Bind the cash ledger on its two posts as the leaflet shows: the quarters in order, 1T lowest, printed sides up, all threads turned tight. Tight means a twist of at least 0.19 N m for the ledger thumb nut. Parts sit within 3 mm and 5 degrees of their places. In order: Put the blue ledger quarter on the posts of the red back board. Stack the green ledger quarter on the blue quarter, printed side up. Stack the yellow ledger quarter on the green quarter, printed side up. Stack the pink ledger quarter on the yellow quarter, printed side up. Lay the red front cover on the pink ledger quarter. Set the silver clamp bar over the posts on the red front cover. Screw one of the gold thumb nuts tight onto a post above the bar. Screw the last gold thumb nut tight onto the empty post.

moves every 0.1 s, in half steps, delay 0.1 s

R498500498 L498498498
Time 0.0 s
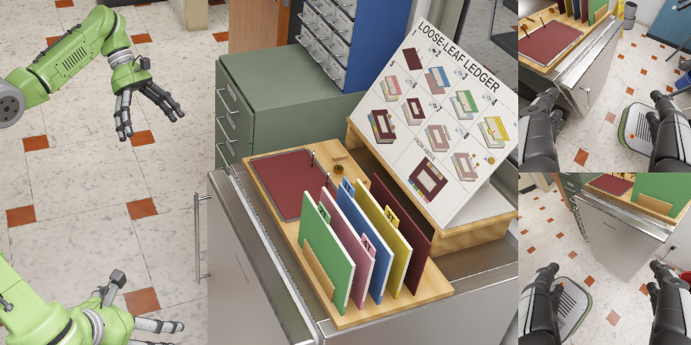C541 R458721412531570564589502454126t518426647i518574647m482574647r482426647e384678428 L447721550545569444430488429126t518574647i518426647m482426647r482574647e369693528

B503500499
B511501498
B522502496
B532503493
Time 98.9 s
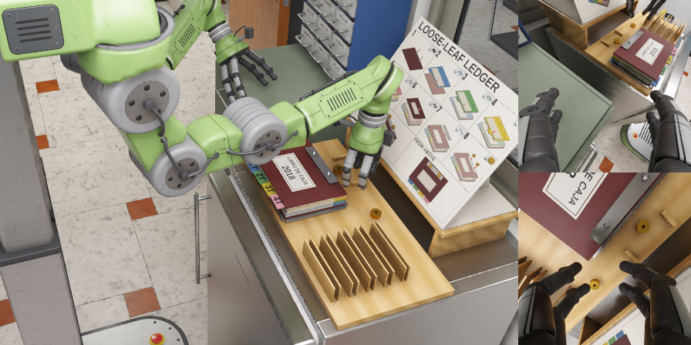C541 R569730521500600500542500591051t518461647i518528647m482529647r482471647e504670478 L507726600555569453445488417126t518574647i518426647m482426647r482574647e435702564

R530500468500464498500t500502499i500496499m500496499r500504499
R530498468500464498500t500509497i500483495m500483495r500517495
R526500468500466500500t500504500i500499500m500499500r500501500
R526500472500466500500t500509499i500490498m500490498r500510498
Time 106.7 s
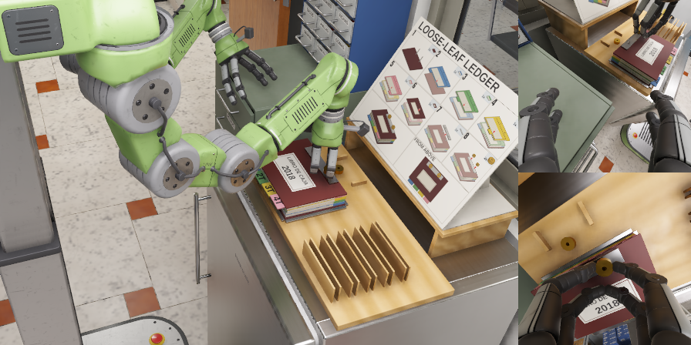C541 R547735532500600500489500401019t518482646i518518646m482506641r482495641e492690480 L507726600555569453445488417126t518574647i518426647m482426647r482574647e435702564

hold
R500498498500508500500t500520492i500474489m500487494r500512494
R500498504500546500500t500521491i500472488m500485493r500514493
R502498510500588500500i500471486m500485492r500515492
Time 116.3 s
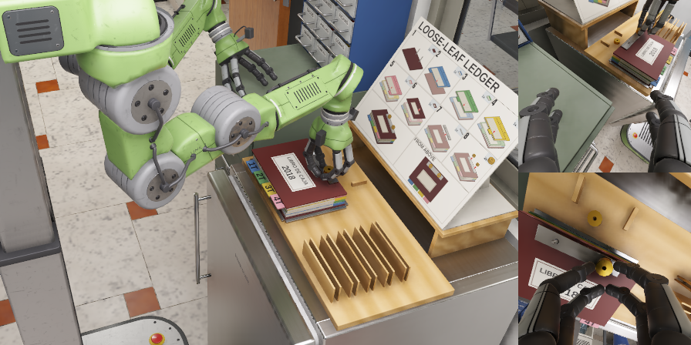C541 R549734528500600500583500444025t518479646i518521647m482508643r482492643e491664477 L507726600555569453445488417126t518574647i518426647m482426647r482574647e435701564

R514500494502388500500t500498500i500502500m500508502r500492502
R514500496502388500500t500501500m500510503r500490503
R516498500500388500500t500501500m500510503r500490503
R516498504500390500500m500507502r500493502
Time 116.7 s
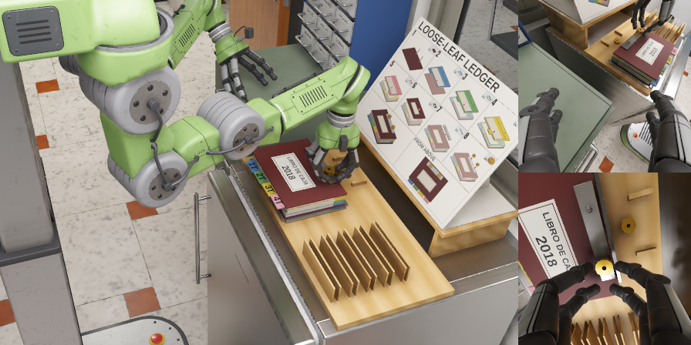C541 R553735528499600500597500525030t518477646i518523647m482516645r482484645e493667478 L507726600555569453445488417126t518574647i518426647m482426647r482574647e435701564

R512498508502390500500m500505501r500495501
R510498510502388500500
R508498512502388498500
R502498512502388498500
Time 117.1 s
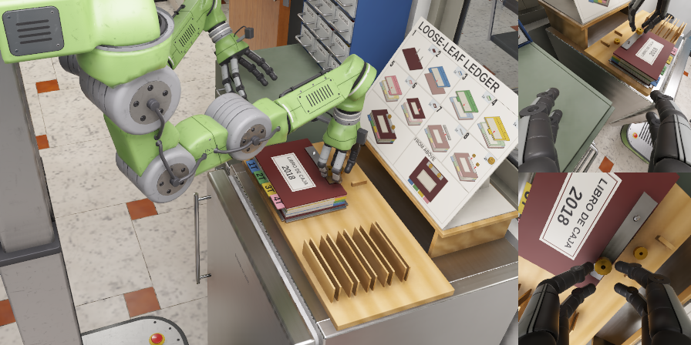C541 R556734530500600500536500593029t518477646i518523647m482522646r482478646e497670481 L507726600555569453445488417126t518574647i518426647m482426647r482574647e435701564

R500498514500390500500
R496500514500390500500
R494498514502388500500
R490498512502388500500
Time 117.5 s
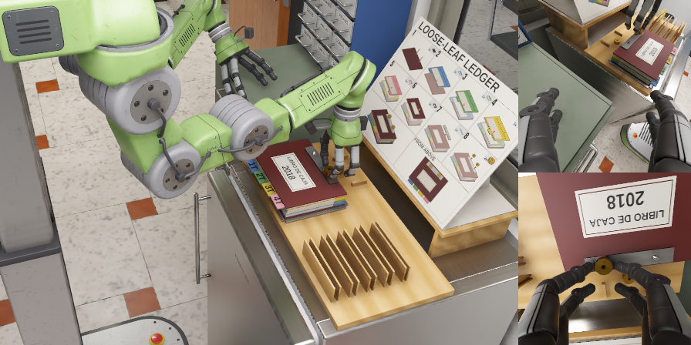C541 R556735534499600500454500589029t518477646i518523647m482523646r482478646e498672483 L507726600555569453445488417126t518574647i518426647m482426647r482574647e435701564

R488498510502390498500
R484500506500390498500
R482498504500388500500
R482498502500388500500
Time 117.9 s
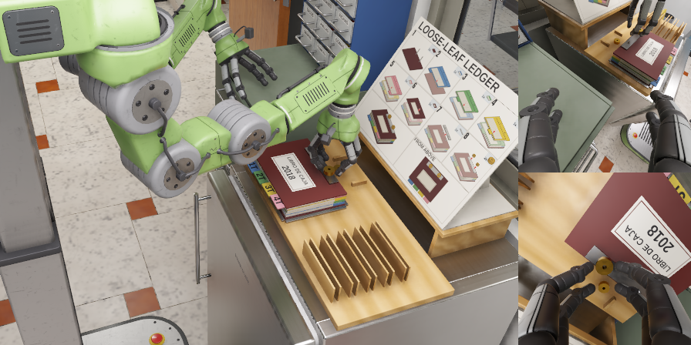C541 R553734536500600500406500534029t518477646i518523647m482523646r482478646e497675483 L507726600555569453445488417126t518574647i518426647m482426647r482574647e435701564

R482500498500390500500
R482498492502390500500
R484498490502388500500t500502501i500497500m500498501r500502501
R486502486500388500500t500504501i500495500m500496501r500504501
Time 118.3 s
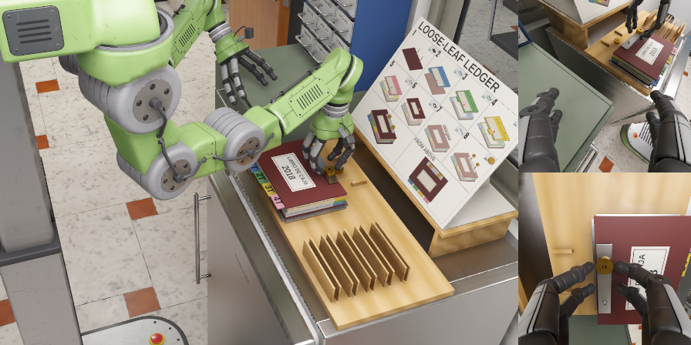C541 R550734536500600500412500452029t518477646i518523647m482523646r482478646e494679483 L507726600555569453445488417126t518574647i518426647m482426647r482574647e435701564

R488504484500390500500t500505500i500495500r500504500
R492500482500390500500t500506500i500495500m500494500r500506500
R494500482500396500500t500502499i500498499m500498499r500502499
R496500488500436500500t500509497i500486495m500488495r500512496
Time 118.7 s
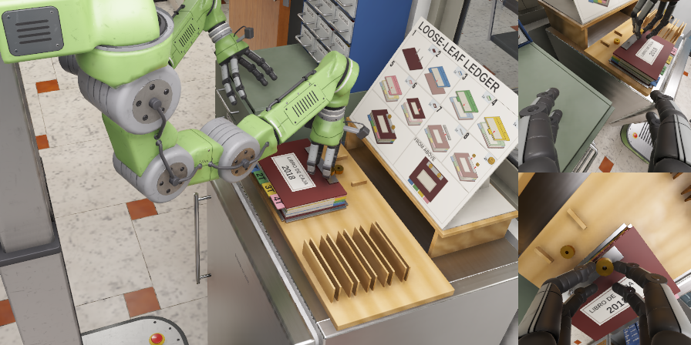C541 R548735533500600500477500403022t518482647i518520647m482518647r482482647e492684481 L507726600555569453445488417126t518574647i518426647m482426647r482574647e435701564

R498500494500478500500t500517493i500475489m500478490r500522490
Rt500523489i500468484m500472485r500528485
Ri500469485m500480490r500520490
R498498500500508500500t500523490i500468485e504506504
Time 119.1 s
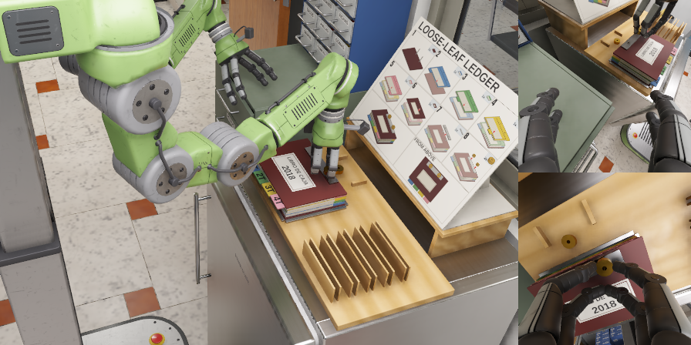C541 R547735532500600500496500400019t518483646i518518646m482505641r482495642e492685480 L507726600555569453445488417126t518574647i518426647m482426647r482574647e435701564

R500498504500548500500i500468484m500483491e506498508
R502498510500590500500t500522490
R506498512500608500500i500469485m500483491
R508498512500612500500t500521491i500470486m500484492r500516492
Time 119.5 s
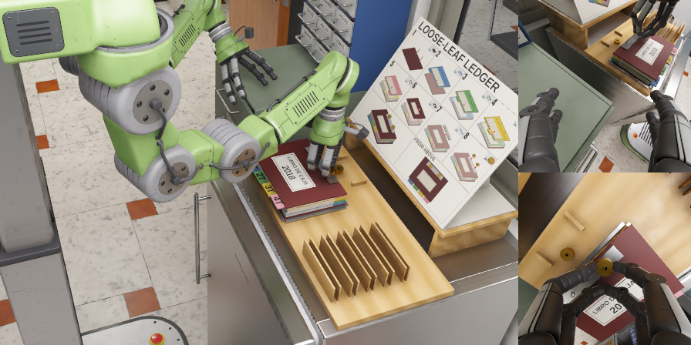C541 R548735534500600500443500418019t518483646i518518646m482505642r482495642e493683481 L507726600555569453445488417126t518574647i518426647m482426647r482574647e435702564

R512498510500612500500t500520491i500471486m500485492r500515492
R514498506500612500500i500471487m500486493r500514493
R514498502500612500500t500519492i500472488
R516498500500612498500m500487493r500513493
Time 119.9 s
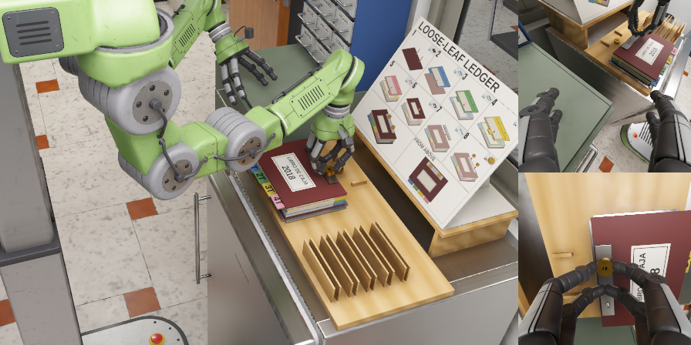C541 R552735536499600500401499489019t518483647i518518647m482505642r482495642e496678483 L507726600555569453445488417126t518574647i518426647m482426647r482574647e435702564

R514498496500612498500
R514496492500612500500t500518492i500473488m500487494e510486502
R512498490500614500500m500488494r500512494e510490500
R512498488500614500500i500474489
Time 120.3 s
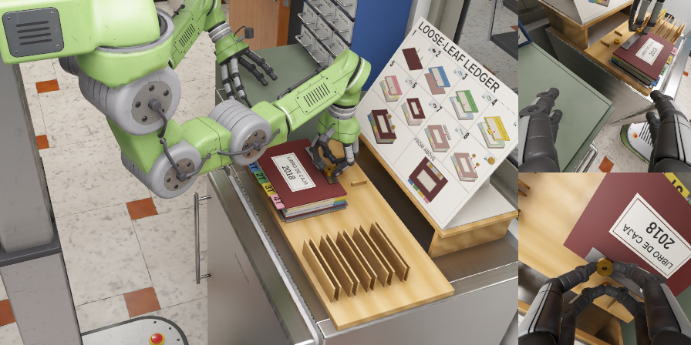C541 R555735535499600500420500559019t518483647i518518647m482505642r482495642e497675483 L507726600555569453445488417126t518574647i518426647m482426647r482574647e435702564

R508498484500612500500t500518492i500475489
R506498484500612500500
R502498482500612500500
R498498482500612498500
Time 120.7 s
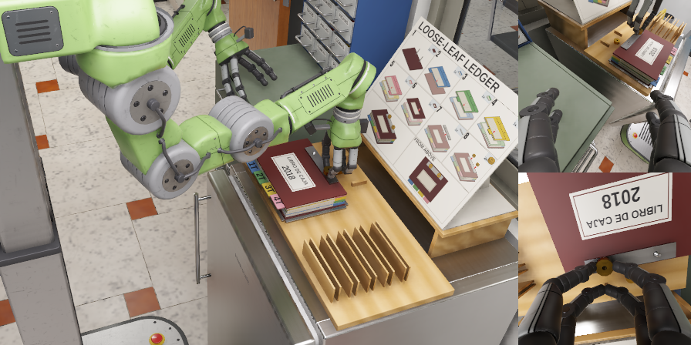C541 R556735532499600500492500600019t518483647i518518647m482506642r482495642e498672482 L507726600555569453445488417126t518574647i518426647m482426647r482574647e435701564

R496498482500614500500
R492498484500612500500
R488498486500612500500e490498490
R486498488500614500500e490506492
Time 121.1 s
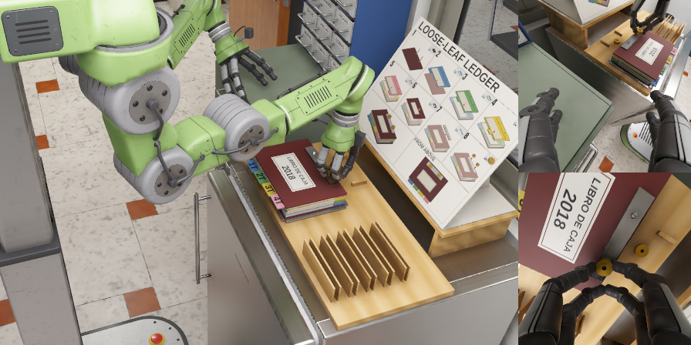C541 R555735529500600500570500572019t518482647i518518647m482506642r482495642e496669479 L507726600555569453445488417126t518574647i518426647m482426647r482574647e435701564

R484498490500614500500e490502494
R484498494500612500500e490504494
R484498498500612500500e492502498
R482498502500612500500e492494500 Le500500500
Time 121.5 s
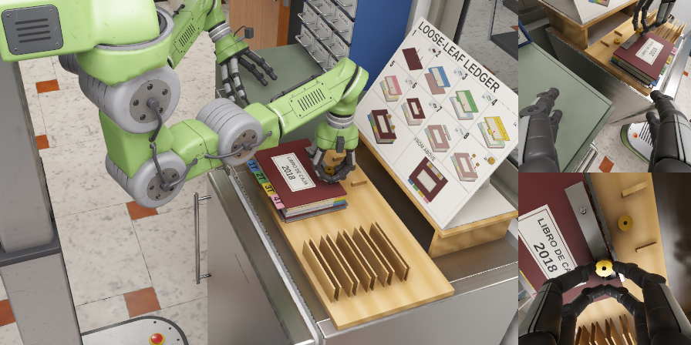C541 R551735528500600500599500483019t518482647i518518647m482506642r482495642e492671477 L507726600555569453445488417126t518574647i518426647m482426647r482574647e435701564

R484498506500612500500e494498502
R486498508500612500500t501514495i500481493m500491496r500509496e496502504
R488498510500612500500t500505499i500493498m500497499r500503499e498502506
R490498510500598500500t500499500i500501500m500501500r500499500e502496508
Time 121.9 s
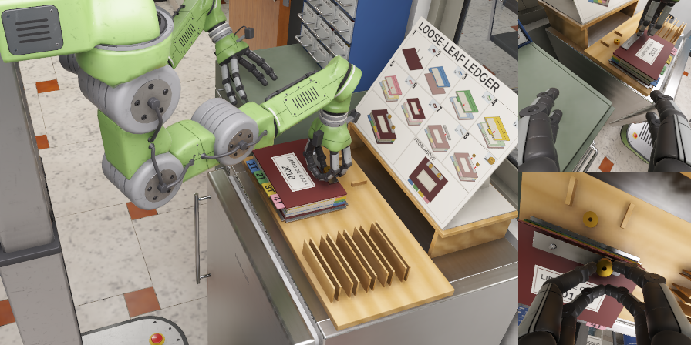C541 R548735529500600500561500421019t518482647i518518647m482506643r482494643e491670477 L507726600555569453445488417126t518574647i518426647m482426647r482574647e435701564

R498496500500520500500t500499500i500501500m500501500r500499500
R504494488500434500500t500498500i500501500m500502500r500498500
R508496484502396500500t500498500i500501500m500502500r500498500
R510498486502388500500t500495500i500504500m500508501r500492501
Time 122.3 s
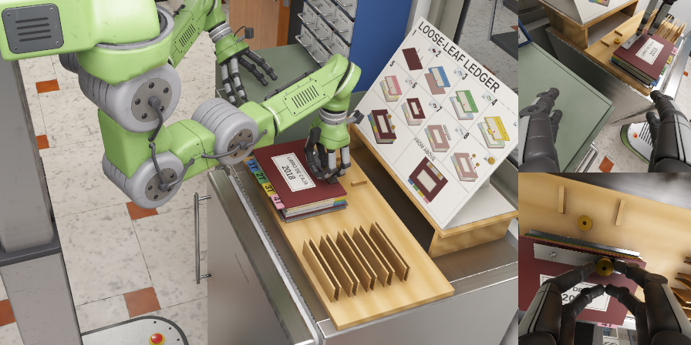C541 R549734529500600500565500424024t518480647i518520647m482508643r482492643e491671478 L507726600555569453445488417126t518574647i518426647m482426647r482574647e435701564

R514498488500388500500t500496499i500504499m500511502r500489502
R516498492500388500500t500498499i500502499m500511502r500489502
R516500498500388500500m500508502r500492502
R516500500500388500500m500505502r500495502
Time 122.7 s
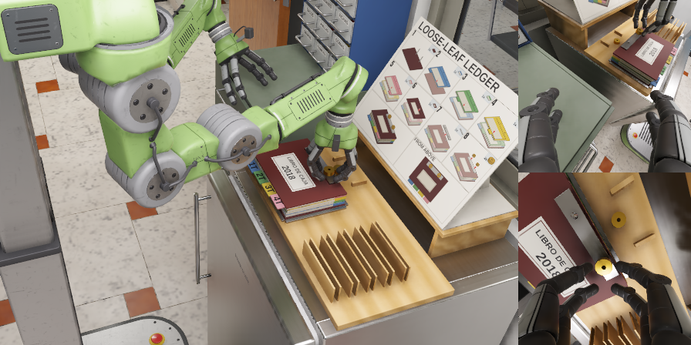C541 R552734528500600500600500509031t518476646i518523646m482519645r482481645e493674478 L507726600555569453445488417126t518574647i518426647m482426647r482574647e435701564

R514498502500390500500m500503501r500497501
R512498506502390500500m500502501r500498501
R510498508502388500500
R508498510502388498500
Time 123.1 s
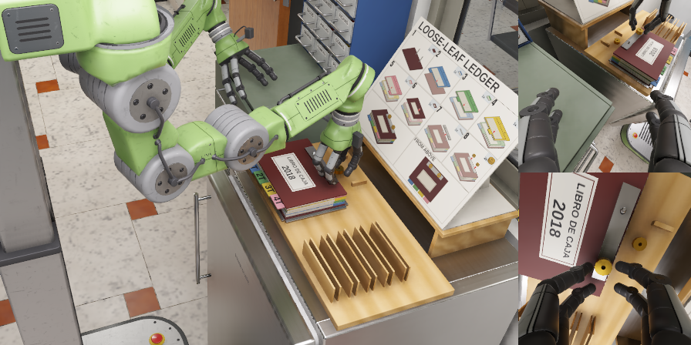C541 R556734529499600500559500581031t518476646i518523646m482522646r482478647e496675480 L507726600555569453445488417126t518574647i518426647m482426647r482574647e435701564

R504498514502388498500e510514514
R502498516500388500500e510516514 Le502504504
R498498514500390500500
R494498514500390500500
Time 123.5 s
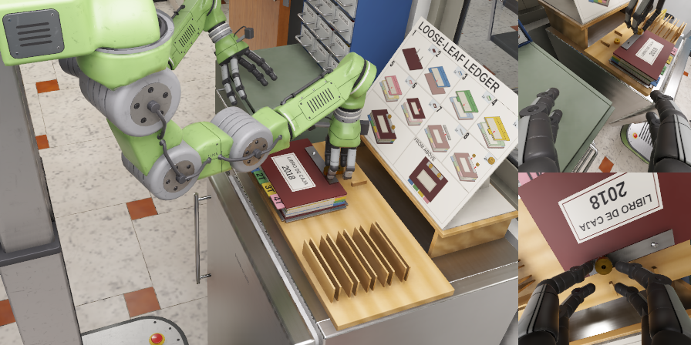C541 R556734533499600500479500598031t518476646i518523646m482522647r482477647e498678482 L507726600555569454446488417126t518574647i518426647m482426647r482574647e435702564

R490500512500388500500
R488498510502388500500
R484498506502390500500
R484498506502390500500
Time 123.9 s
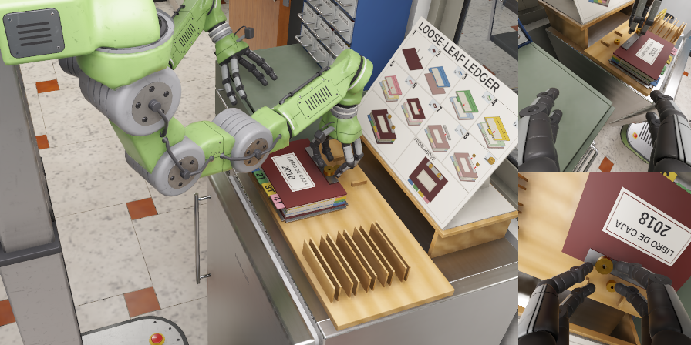C541 R554734536499600500418499557031t518476646i518523646m482522647r482477647e498680484 L507726600555569453445488417126t518574647i518426647m482426647r482574647e435702564

R482500502500388498500
R482500498500388500500
R482498494500390500500
R484498490502390500500t501502500i500498500m500497500r500503500
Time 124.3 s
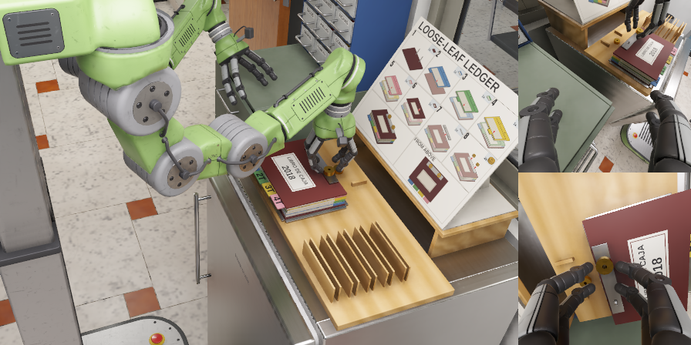C541 R550734536500600500406500467031t518476646i518523646m482522647r482477647e495684483 L507726600555569453445488417126t518574647i518426647m482426647r482574647e435702564

R484502488502388500500t501508500i500496500m500495500r500505500
R488502484500388500500t500504500m500495500r500505500
R490502482500390500500t500504500i500496500m500495500r500505500
R494500484500398500500t500499500i500499500m500495500r500505500
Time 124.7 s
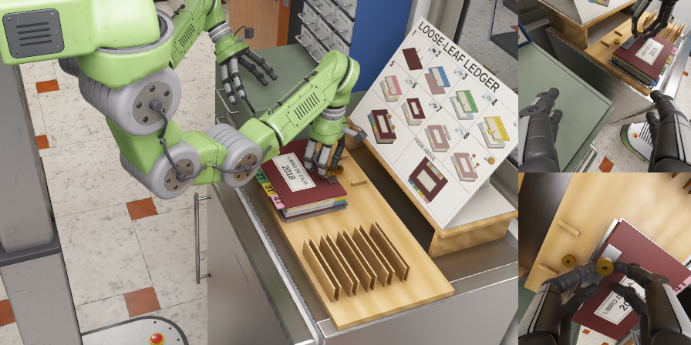C541 R548735533500600500463500407024t518481647i518521647m482518647r482482647e493689481 L507726600555569453445488417126t518574647i518426647m482426647r482574647e435702564

R496500488500436500500t500508497i500489496m500490496r500511496
R498498494500476500500t500516493i500478491m500480490r500521490
Rt500522490i500470485m500474485r500527485
Ri500471486m500481489r500519489
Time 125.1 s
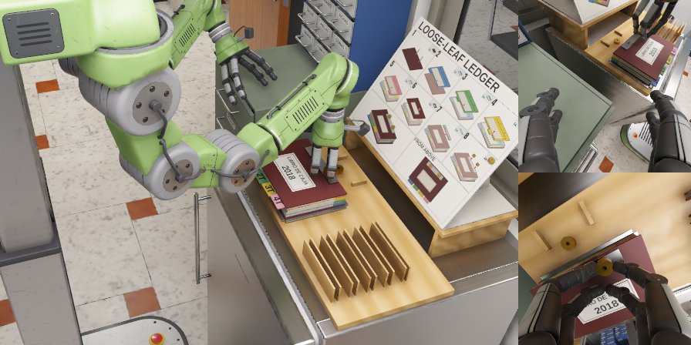C541 R548735532500600500491500400019t519483646i518518646m482506642r482495642e493690481 L507726600555569453445488417126t518574647i518426647m482426647r482574647e435702564

R498496500500510500500t500523490i500468484m500480489r500520489
R500496504500548500500t500524488i500466482m500478487r500522487
R504498510500588500500t500525488i500465482
R506498512500606500500m500478487e510488512 Le502498502
